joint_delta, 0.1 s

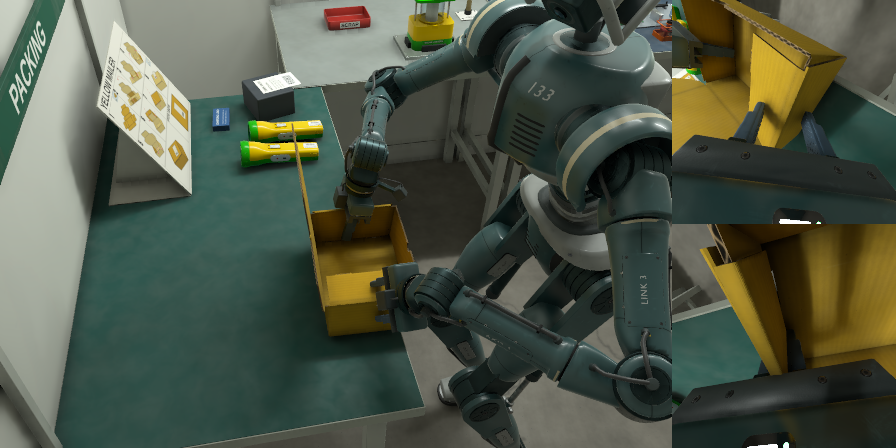R joints 48 31 -71 112 43 -94 73, 409 -92 822, 22 0 -98, 3 100 1, 9. L joints 21 60 -39 122 75 -54 47, 395 158 878, 26 -62 -74, 0 77 -64, 52. Torso joints 402. Base. Camera 604 864 1737, -13 -73 -67, -98 18 -1

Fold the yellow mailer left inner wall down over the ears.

R491511492498492520484491 L568452454501406383565491 T499 B500500500
